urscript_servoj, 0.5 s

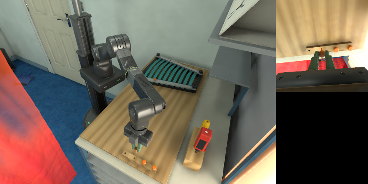R joints 16 67 29 -6 80 59, 753 -293 93, 3 -11 -99, 96 26 0, 16. Torso joints 484. Base. Camera 1010 -538 745, -53 52 -67, 69 72 1
servoj([0.2838, 1.1705, 0.5047, -0.0991, 1.4029, 1.0338])
rq_move(219)
set_torso([0.484])
set_base([0.000, 0.000, 0.0000])

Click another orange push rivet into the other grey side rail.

servoj([0.1376, 0.9589, 0.8961, -0.1007, 1.2225, 1.0172])
rq_move(255)
set_base([0.000, 0.000, -0.0003])
